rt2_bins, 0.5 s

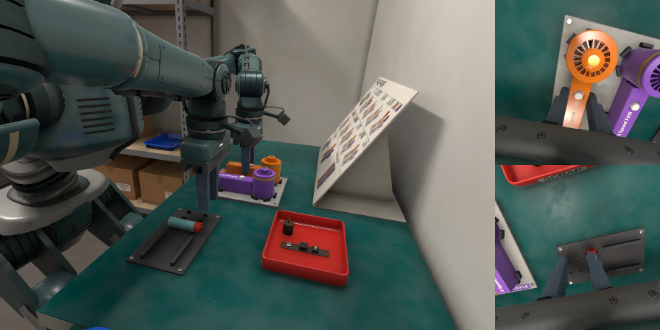R 348 -61 864, 0 -1 -100, 0 -100 1, 30. L 362 169 840, 1 0 -100, -1 -100 0, 28. Base. Camera 529 -477 1114, -23 90 -37, 96 27 4

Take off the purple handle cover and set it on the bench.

0 128 128 128 128 128 128 185 128 128 138 129 128 128 167 128 128 128
